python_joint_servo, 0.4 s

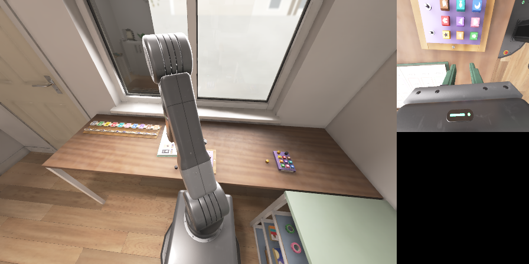R joints -30 39 118 -1 23 113, 375 107 66, 0 0 -100, -99 -13 0, 32. Torso joints 434. Base. Camera -87 9 739, 71 7 -70, 10 -100 0
arm.servo_j([-0.528, 0.676, 2.064, -0.010, 0.402, 1.976])
arm.gripper.move(0.032)
torso.move(0.434)
base.move(0.000, 0.000, 0.000)

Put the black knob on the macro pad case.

arm.servo_j([-0.764, 0.688, 2.083, 0.002, 0.368, 2.078])
